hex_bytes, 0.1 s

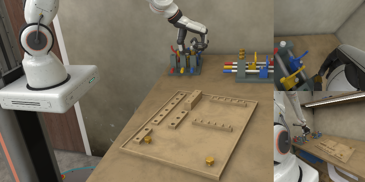R 200 446 1265, 0 100 0, 98 0 20, 8, tips 24 45 155, 26 85 157, 9 62 105, -14 57 94, -30 56 84. Base. Camera 541, -6 42 90, 99 13 0

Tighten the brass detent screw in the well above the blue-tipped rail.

8067F57F98097F7885F1A8008008008037EC801800800800800800800800800800800800800
